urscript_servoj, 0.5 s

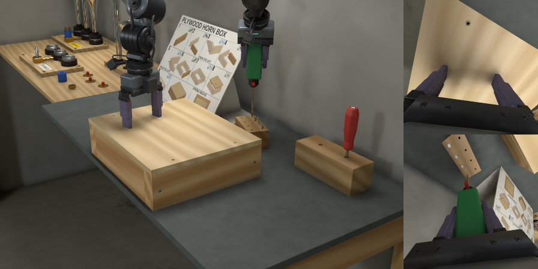R joints 72 12 -102 44 -48 3 78, 661 -98 219, 23 25 -94, -72 70 1, 46. L joints 60 1 -112 78 -61 -25 86, 330 -30 113, 0 0 -100, 98 18 0, 94. Torso joints 747. Base. Camera -329 -1126 612, 57 72 -40, 79 -62 0
servoj([1.2625, 0.2092, -1.7783, 0.7726, -0.8306, 0.0538, 1.3686]) # right
rq_move(130) # right
servoj([1.0456, 0.0223, -1.9557, 1.3532, -1.0713, -0.4299, 1.5094]) # left
rq_move(0) # left
set_torso([0.747])
set_base([0.000, 0.000, 0.0000])

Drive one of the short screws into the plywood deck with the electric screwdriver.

servoj([1.2857, 0.2364, -1.7609, 0.8302, -0.8586, 0.0315, 1.3871]) # right
rq_move(156) # right
servoj([1.0371, 0.0220, -1.9634, 1.3379, -1.0500, -0.4292, 1.4924]) # left
set_base([0.000, 0.000, 0.0002])
